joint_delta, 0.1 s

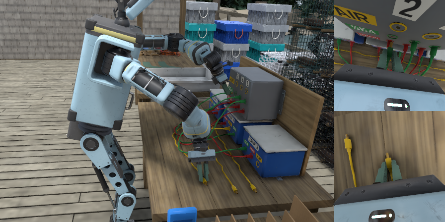R joints 87 49 -120 100 -129 78 -26, 389 -398 16, 3 -50 -86, -100 -9 1, 14. L joints 107 13 -100 79 -115 70 -107, 619 36 260, 49 0 -87, 0 -100 1, 14. Torso joints 484. Base. Camera 72 -1358 738, 14 91 -38, 99 -14 3

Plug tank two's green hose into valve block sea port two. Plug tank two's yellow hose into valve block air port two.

R499500500498500499499486 L498498500494499498498486 B500500500
